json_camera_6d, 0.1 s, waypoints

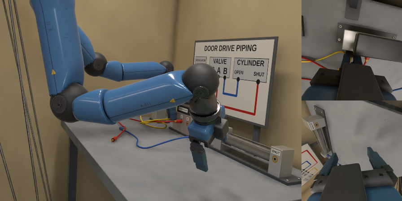R 153 125 797, 23 74 64, -56 63 -53, 94. L 98 76 1461, 15 97 21, 41 14 -90, 13. Base. Camera 321, 7 -99 -13
{"right": {"position": [0.153, 0.125, 0.797], "rotation": [0.796, 0.239, -0.556, -0.561, 0.634, -0.532], "gripper": 0.094}, "left": {"position": [0.098, 0.076, 1.461], "rotation": [0.902, -0.220, 0.371, 0.406, 0.139, -0.903], "gripper": 0.013}, "base": [0.000, 0.000, 0.000]}

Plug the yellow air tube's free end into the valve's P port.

{"right": {"position": [0.141, 0.121, 0.816], "rotation": [0.794, 0.240, -0.559, -0.566, 0.628, -0.534], "gripper": 0.086}, "left": {"position": [0.099, 0.076, 1.462], "rotation": [0.901, -0.223, 0.372, 0.407, 0.137, -0.903], "gripper": 0.030}, "base": [-0.001, 0.000, 0.000]}
